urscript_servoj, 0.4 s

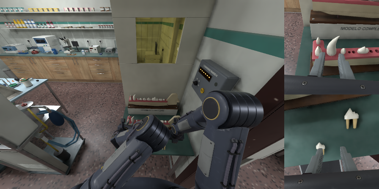R joints -27 34 -31 126 -18 14 22, 398 -208 102, 18 -2 -98, -10 -99 0, 35. L joints -59 75 -58 130 -9 -59 46, 513 98 139, 86 -18 -47, -19 -98 3, 27. Torso joints 563. Base. Camera 59 0 789, 78 1 -62, 1 -100 0
servoj([-0.4633, 0.5867, -0.5472, 2.2033, -0.3056, 0.2427, 0.3793]) # right
rq_move(173) # right
servoj([-1.0261, 1.3143, -1.0201, 2.2718, -0.1542, -1.0281, 0.7984]) # left
rq_move(192) # left
set_torso([0.563])
set_base([0.000, 0.000, 0.0000])

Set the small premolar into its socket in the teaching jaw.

servoj([-0.4732, 0.7737, -0.4733, 2.1866, -0.2075, 0.2102, 0.4784]) # right
servoj([-1.0945, 1.0029, -1.0414, 2.2844, -0.5014, -0.5561, 0.9105]) # left
